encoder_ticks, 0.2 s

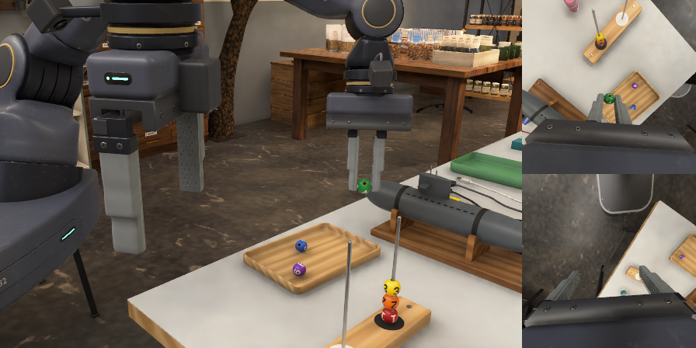R joints -15 20 -3 98 -20 67 21, 444 -179 240, 0 0 -100, 0 100 0, 110. L joints -24 52 -38 70 23 64 83, 591 154 151, 2 -19 -98, -100 -8 -1, 19. Torso joints 524. Camera 605 -528 396, -22 92 -33, 97 23 0
1878,2277,2016,3165,1818,2815,2287,110,1772,2644,1613,2846,2308,2782,2995,19,524

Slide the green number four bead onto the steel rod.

1878,2277,2016,3165,1818,2816,2287,110,1843,2610,1695,2852,2422,2777,2962,15,524
